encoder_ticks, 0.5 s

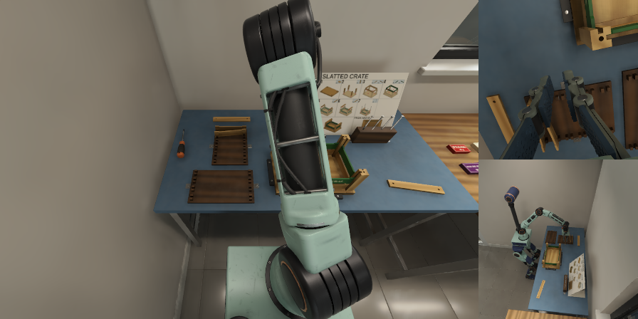R joints -21 43 -34 79 24 65 71, 611 -1 184, 1 0 -100, -100 -6 -1, 17. Torso joints 368. Base. Head 0 53. Camera -5 135 688, 61 0 -79, 0 -100 0
1812,2533,1666,2947,2324,2787,2855,17,368,0,0,2048,2048,2647

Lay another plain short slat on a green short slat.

1752,2626,1699,2789,2334,2830,2969,17,368,0,0,2048,2049,2646
